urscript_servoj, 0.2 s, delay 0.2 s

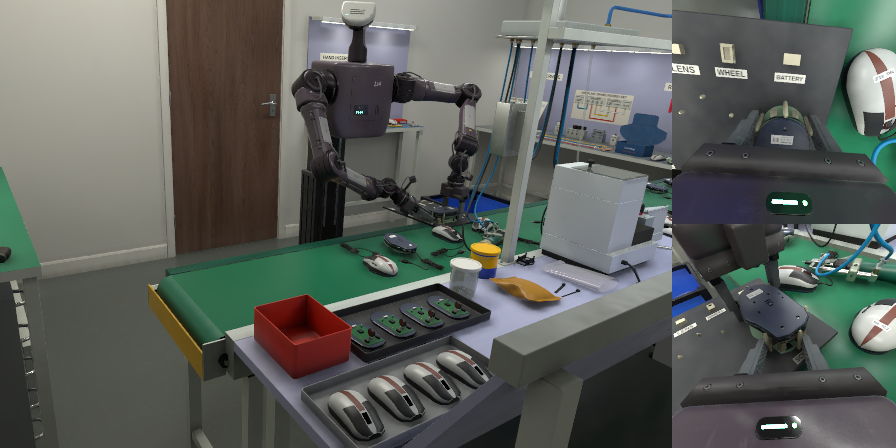R joints 36 8 -115 90 36 -37 -137, 308 218 28, 54 68 -49, 79 -62 1, 49. L joints 84 72 -125 115 -52 -18 36, 331 323 28, 2 0 -100, 100 -3 2, 71. Torso joints 778. Base. Camera 1664 -1310 642, -75 58 -32, 60 80 6
servoj([0.6233, 0.1460, -2.0044, 1.5641, 0.6239, -0.6484, -2.3995]) # right
rq_move(141) # right
servoj([1.4743, 1.2625, -2.1742, 2.0123, -0.9140, -0.3175, 0.6257]) # left
rq_move(91) # left
set_torso([0.778])
set_base([0.000, 0.000, 0.0000])

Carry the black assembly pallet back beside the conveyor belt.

servoj([0.6216, 0.1512, -1.9948, 1.5695, 0.6070, -0.6488, -2.3837]) # right
rq_move(99) # right
servoj([1.4751, 1.2632, -2.1740, 2.0100, -0.9153, -0.3135, 0.6235]) # left
rq_move(114) # left
set_base([0.000, 0.000, -0.0002])
